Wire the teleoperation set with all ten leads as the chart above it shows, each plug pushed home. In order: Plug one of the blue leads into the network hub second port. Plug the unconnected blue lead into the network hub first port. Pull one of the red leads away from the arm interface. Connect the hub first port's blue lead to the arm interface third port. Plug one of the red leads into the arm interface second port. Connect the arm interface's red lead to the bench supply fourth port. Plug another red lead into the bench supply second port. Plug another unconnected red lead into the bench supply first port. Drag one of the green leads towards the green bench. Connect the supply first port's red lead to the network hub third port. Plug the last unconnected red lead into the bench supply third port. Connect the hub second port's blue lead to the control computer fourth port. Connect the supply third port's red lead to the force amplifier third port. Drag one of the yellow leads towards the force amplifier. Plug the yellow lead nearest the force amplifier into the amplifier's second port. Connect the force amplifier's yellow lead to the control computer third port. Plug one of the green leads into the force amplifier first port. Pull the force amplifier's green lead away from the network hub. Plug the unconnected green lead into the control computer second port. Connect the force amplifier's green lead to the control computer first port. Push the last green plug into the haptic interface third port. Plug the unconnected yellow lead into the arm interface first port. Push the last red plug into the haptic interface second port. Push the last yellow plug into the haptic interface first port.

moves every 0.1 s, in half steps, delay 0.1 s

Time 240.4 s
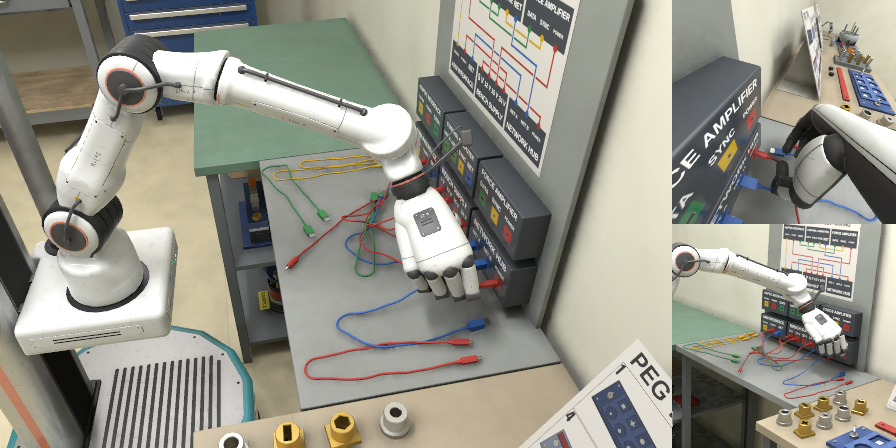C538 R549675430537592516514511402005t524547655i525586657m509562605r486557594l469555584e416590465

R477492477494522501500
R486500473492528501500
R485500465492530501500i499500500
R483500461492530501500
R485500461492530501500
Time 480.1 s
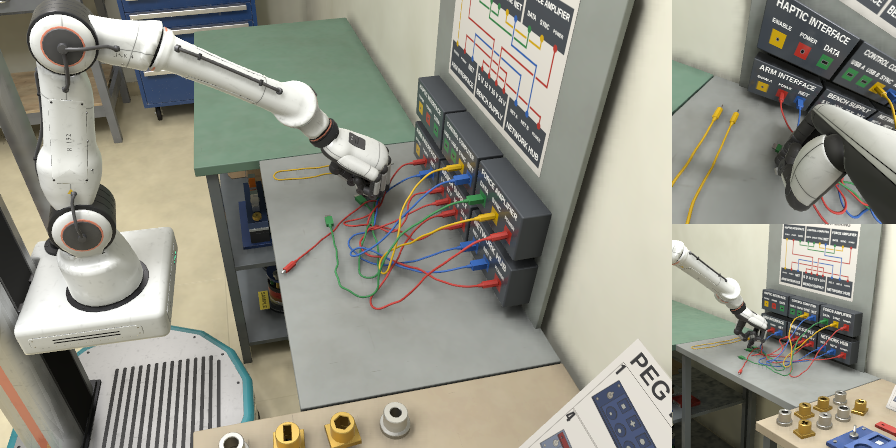C538 R509688519501598518600500493000t530563614i524568677m509562606r486557594l468555584e388579477

R473498488
R474496490i500499500
R479480492
R484464489
R491452473
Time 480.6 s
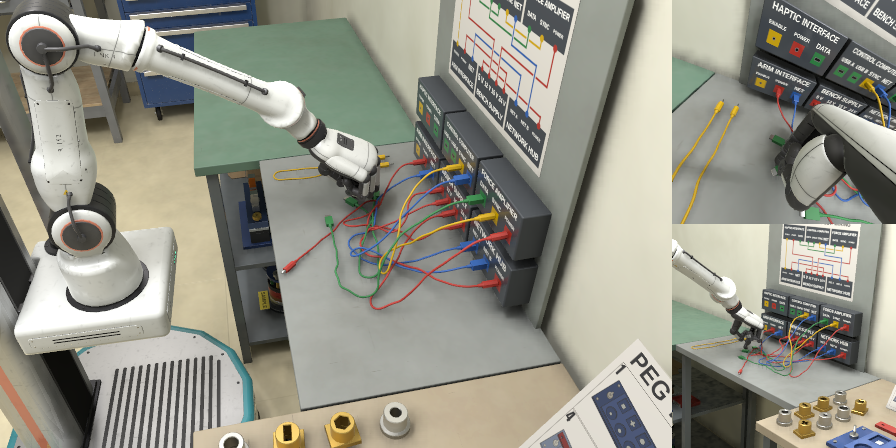C538 R503685517501598518600500493000t530563614i524568677m509562606r486557594l468555584e381578474

R494450455
R495452443
R496458445
R498474466
R499492487
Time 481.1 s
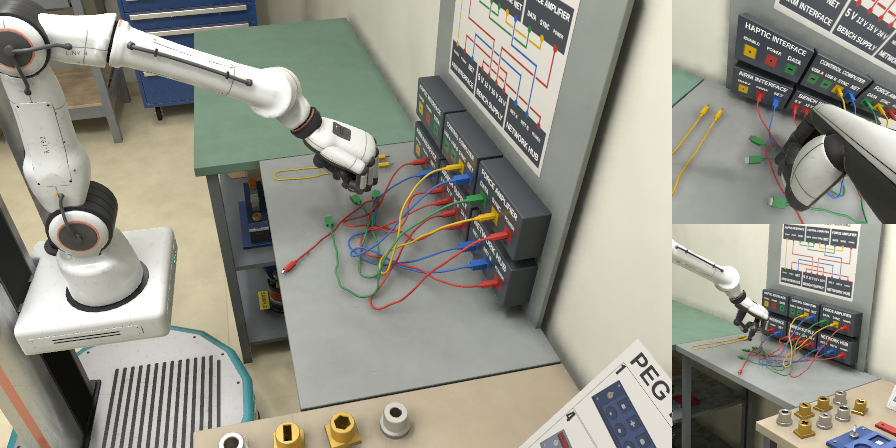C538 R502673504501598519600500493000t530563614i524568677m509562606r486557594l468555584e372578471

R499500498498500501500
hold
hold
Ri500501500
Rt499501510i498512503
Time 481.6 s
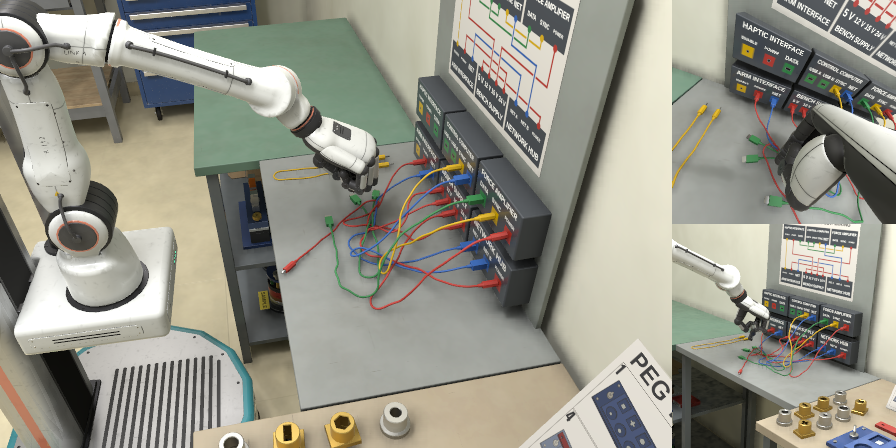C538 R502673504501598518600500494000t530563614i524568677m509562606r486557594l468555584e372578471

Rt497490539i496536506
Rt494457560i497563503l501500500
Rt493425548i497560498
Rt495434521i500538495l502500500
Rt498468501i501515496
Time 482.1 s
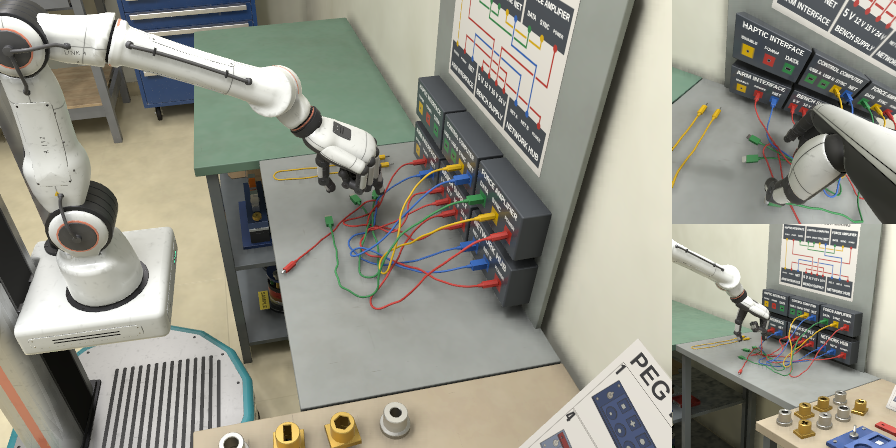C538 R502673504501598518600500494070t523506679i520635680m509562606r486557594l469556584e372578471

Rt499488497i501511497
hold
R500500500500498500500t500503500i500501499
R503504501504490500500t500512501i500490501
R506510504512478502500t500515501i500488501
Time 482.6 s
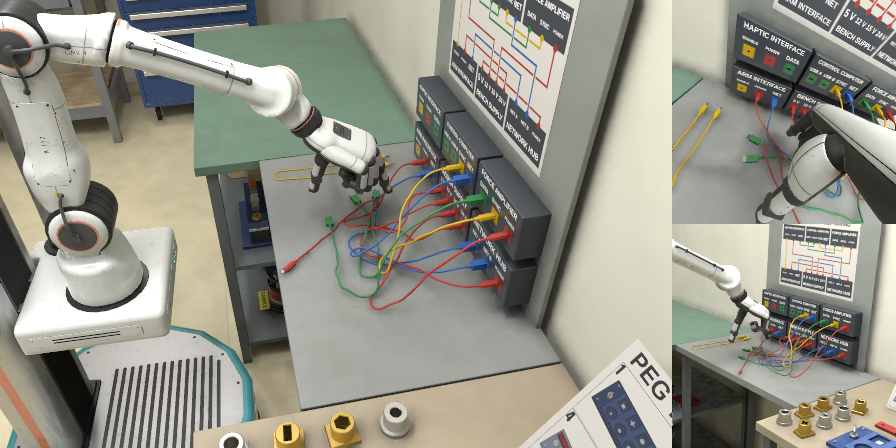C538 R502673504500598518600500495091t521489676i521641678m509562606r486557594l470556584e372578471

R511512504513472501500t500512500i500492499
R511512504515472500500t500511500i500492499
R511512504515472500500t500512500i500490500
R511512504517472499500t500512500i500489500
R511512504517472499500t500511500i500489500
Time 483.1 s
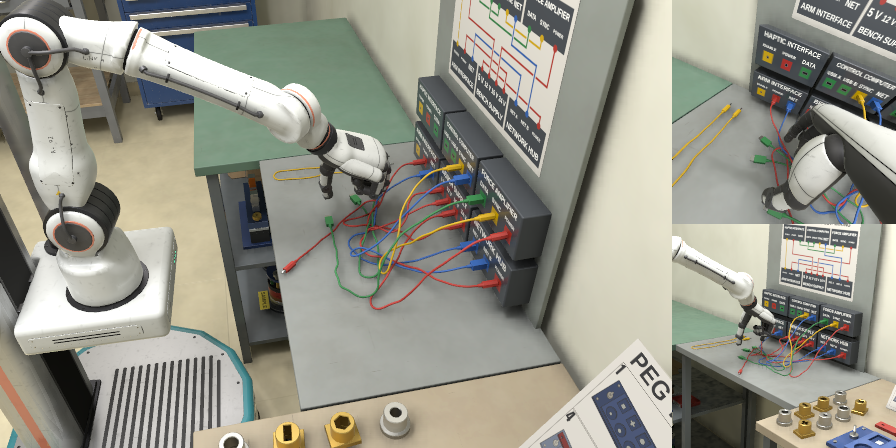C538 R504677506493596529598500521062t521510677i521625678m509562606r486557594l470556584e380578472

R511512506517472499500t500509499i500489498
R511514506516472502500t500509494i500489490
R511514506516472502500t500510486i501488482
R511512504517472499500t501508484i502489482
R511512504517472499500t500503492i502490489
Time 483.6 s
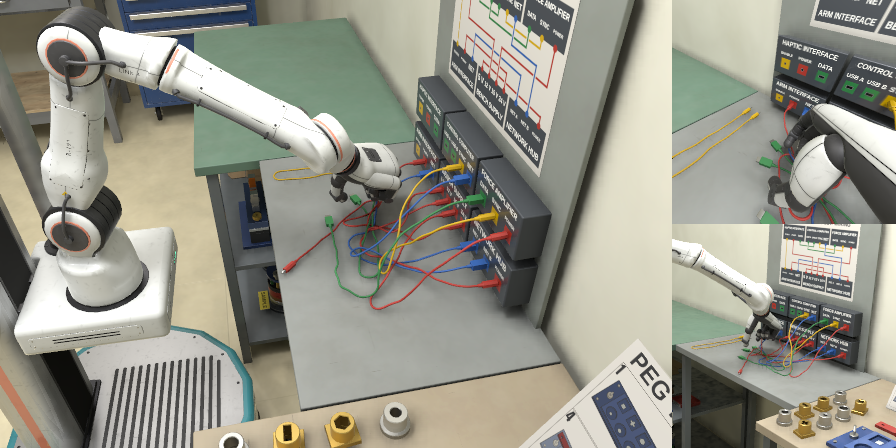C538 R507680509484591539588496547034t522527667i522604664m509562606r486557594l470556584e396581470

R506508504512482502500t501505491i502490496
Rt501509494i501491499
Rt502511494
Rt501508498i500495500
Rt501505500i500496500
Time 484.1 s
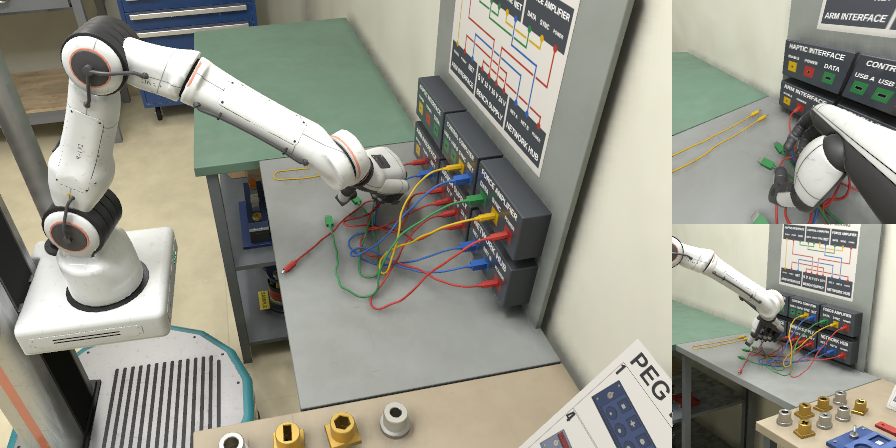C538 R508681510479588542583493556016t524539655i524591657m509562605r486557594l470556584e405584468

hold
Rt500502500
Rt500503499
hold
R497500503499502498500t500499499i500498499
R489510516494510496500t501502499i501494498m500500498r500500498l500500498
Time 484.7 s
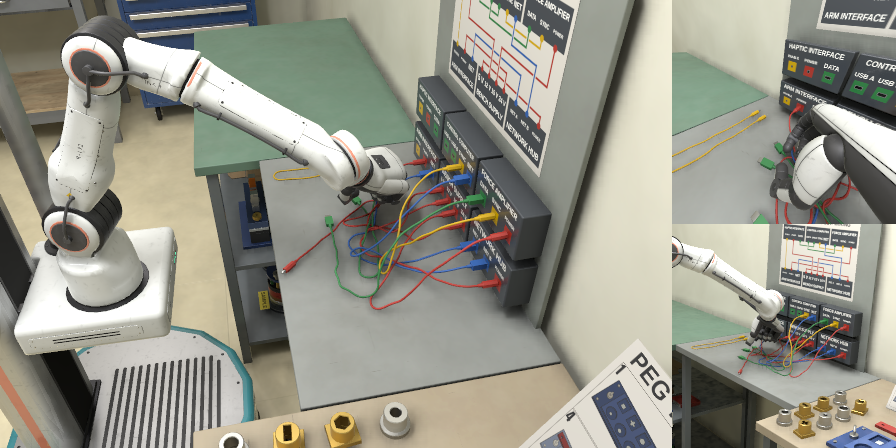C538 R508682510479588543583493556010t524544654i525589657m509562605r486557594l470556584e405584468

R481520528491518495500t501500500i500498499m500501500r501500500l501500500
R480524528491520493500t501505499i501496498m500500498r500500498l501500499
R483524522493516494500t500501501i500502501m500500502r500500501l500500501
R490528511497508497500l500500501
R494530502
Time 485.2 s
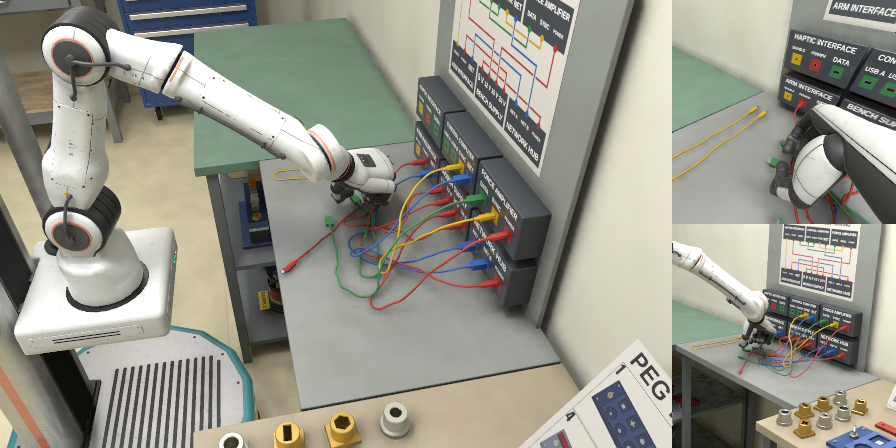C538 R505687516488591539589493545005t525547654i526585655m509561604r486557592l470555583e397581471

R496524502
R497512499
R494504496497502503500
R491502495496502506500
R489500496496502506500
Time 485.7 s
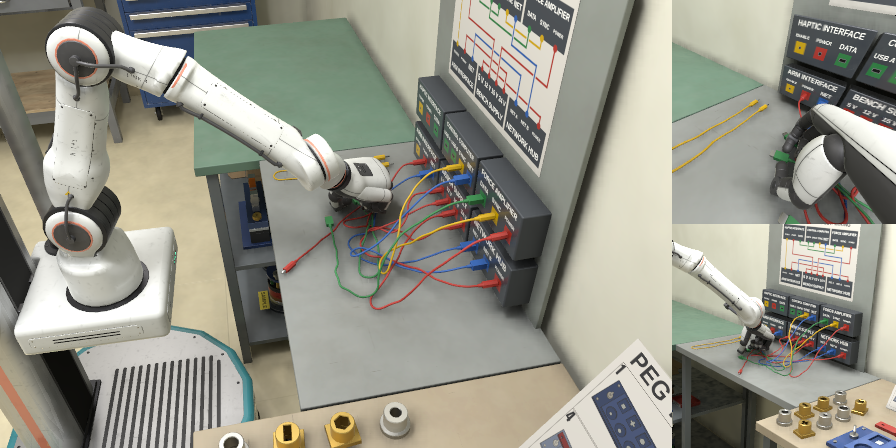C538 R504693516488592538590494543007t525546655i525588657m509561606r486557594l470555585e398582471

R491502495497502508500
R494504496
hold
hold
R497498499i499499499
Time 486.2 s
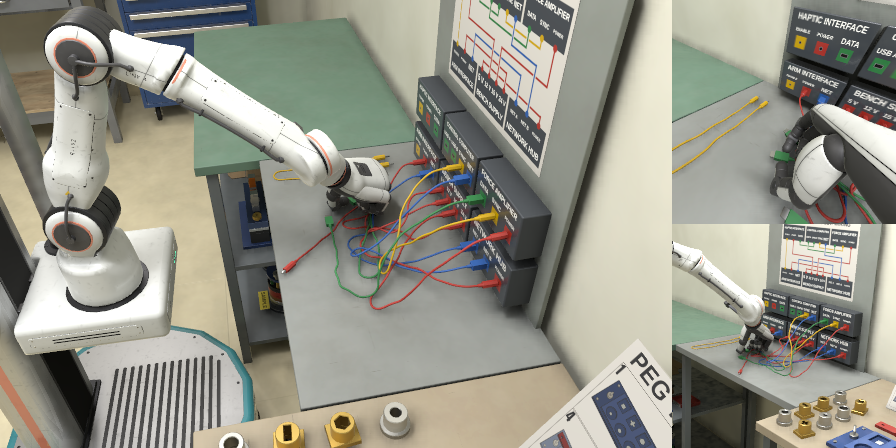C538 R503693515484592537591499543007t525546655i526588657m509561606r486557594l470555585e398582471

R497492499
R503492501i499499500
R505496502
R503506501
R500510500
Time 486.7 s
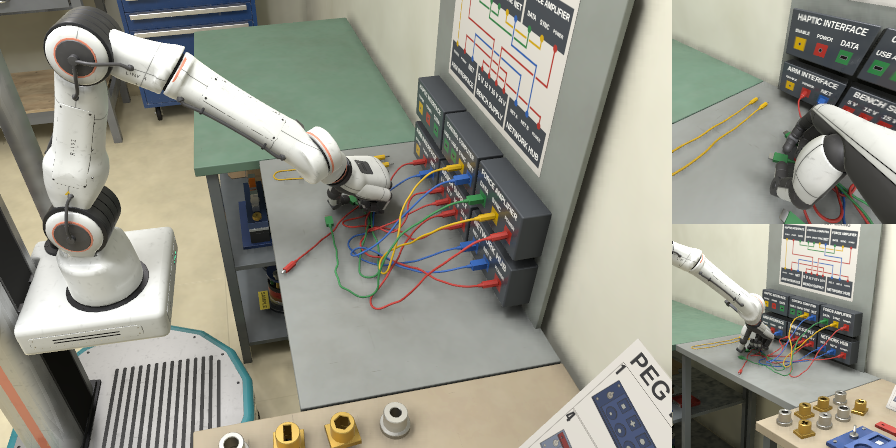C538 R503692515484592536591499542007t525546655i525587657m509561606r486557594l470555585e398582471

R497508499
Ri500501500
R497506499
hold
Rt500503500i500498501
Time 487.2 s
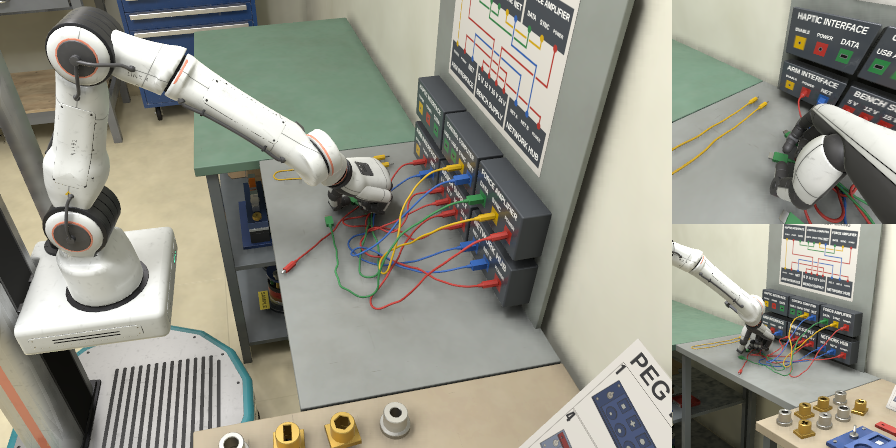C538 R504693515485592537591498542007t525546655i525587656m509561605r486557594l470555585e398582471

Rt499505500i500496501
hold
Rt500504500i501495500
Ri500495500
Rt500498500i500499500
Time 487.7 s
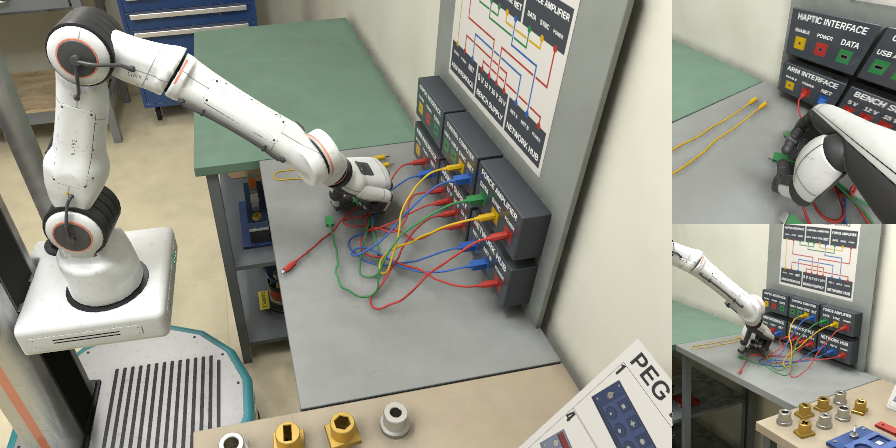C538 R504693515485592537591498542000t524551655i526583657m509561605r486557594l470555585e398582471

Rt500503498i500496498m500500498r500500499l500500499
Ri501495497m500500497r500501497l500500497
Rm500500496r500501496l501501497
Rm500500496l501501497
Rt500505498m500501496r500500497l501501498
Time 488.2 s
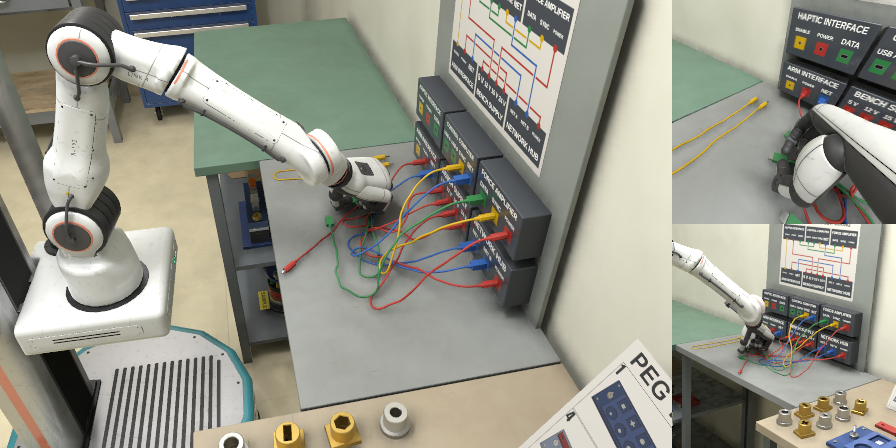C538 R504693515485592537591498542000t524550654i526582656m509561602r486558591l470556582e398582472

Rt501505498i501495498r500500497l500500498
Rt501506498i501494498m500500497r500501497l500500498
hold
Rt501507497i501493497m500500498r500501497l500501498
hold
Rt501509497i501492496m500501498l501501498
Rt501509496i501491495m500500498r499500498
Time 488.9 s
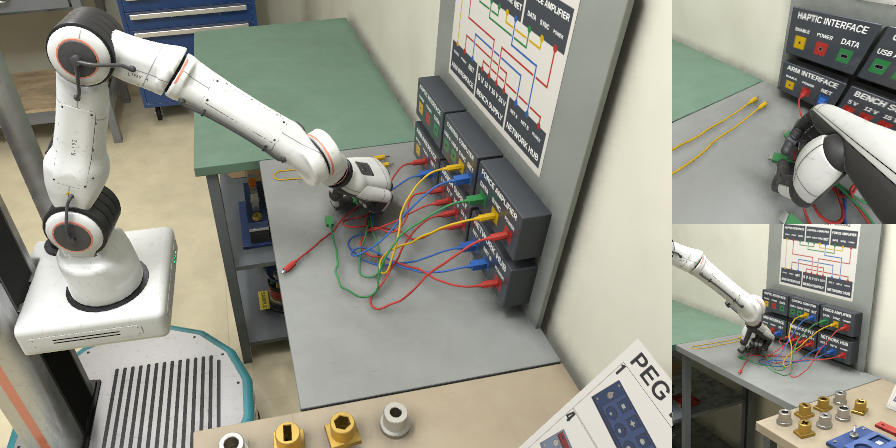C538 R504693515484592537591499542000t525550654i527581657m509562597r486559585l469557577e398582471

R494502502
R491494510t501510496i501490495m500500498r500501498l500500498
R486490523498508501500t501511495i501489495m500501498r500501498
R482490540500520500500t501512495i502489494m500501497r500501497l500501498
R478492551500526500500t501511495i502489495m500501497r500501497l500501498
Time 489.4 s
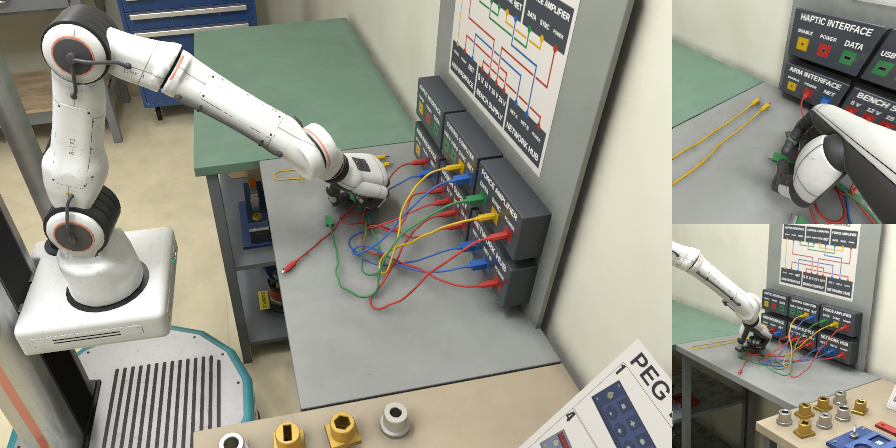C538 R502692519486592537592499538001t525550655i526582657m509563593r486560583l469558575e396581472

R476494556500530500500t501512495i502488494m500500497
R479496553500528500500t502514494i503487493m500500498r500501498l500501498
R484496544501522497500i503486492
R488502533501512497500t502514493
R491508525500504500500
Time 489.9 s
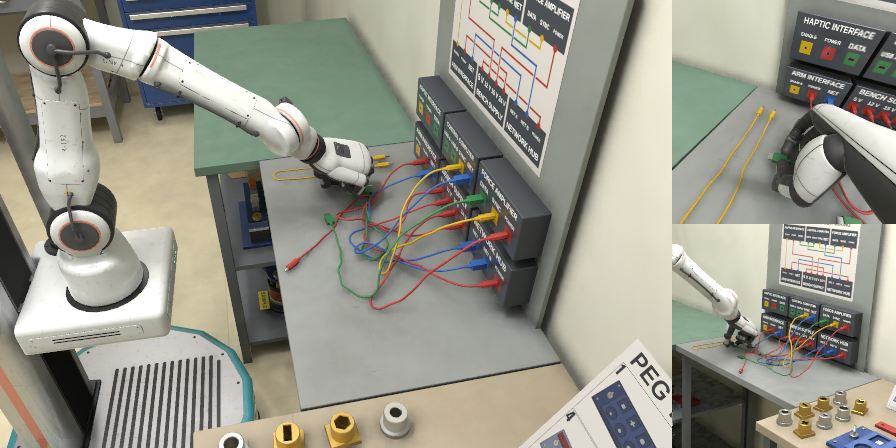C538 R498691533495592540599499515001t524551655i526582657m509564590r486561580l468560572e386579475

R496508517
Rt502512494i502488493m500501499r499500499
R498498501t501508496i501492496
Rt501507497i501493497
hold
